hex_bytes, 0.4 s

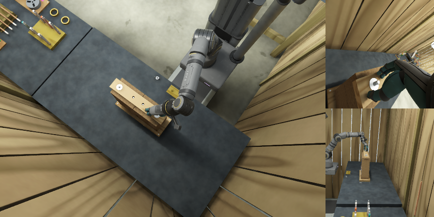R -24 971 162, 0 100 0, -99 0 12, 46, tips 13 10 105, 18 69 106, 4 68 106. Base. Camera 1296, 0 98 19, 100 0 0

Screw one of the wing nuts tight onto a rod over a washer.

76080B6D580181D88E6EB800800800800800800800800800800800800
